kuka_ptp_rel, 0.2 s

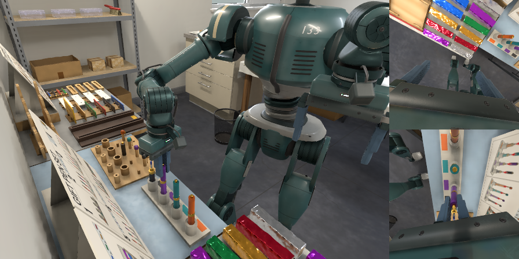R joints 52 33 -56 100 -120 104 145, 457 -158 912, 0 0 -100, 100 -3 0, 15. L joints 107 54 -91 121 -74 96 -112, 371 200 1101, 0 0 -100, 0 -100 0, 110. Torso joints 438. Base. Camera 837 224 1355, -70 -51 -51, -60 80 2

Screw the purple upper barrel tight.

R: GRIP(0.0)
